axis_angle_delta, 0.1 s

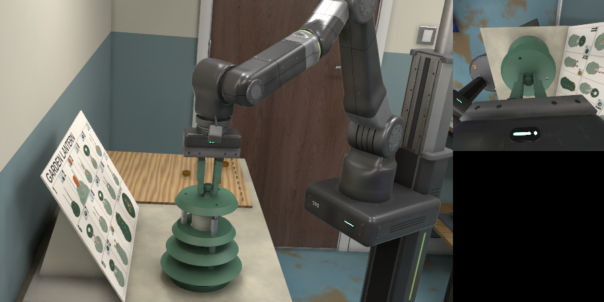R 641 68 1028, 0 0 -100, 90 -43 0, 19. Base. Camera 1223 917 1478, -56 -76 -34, -82 56 9

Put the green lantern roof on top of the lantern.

position: 0.0 -0.2 -0.8; rotation: 0.42 -0.38 -0.82 0.2; gripper: 0.9
base: 0.0 0.0 0.0
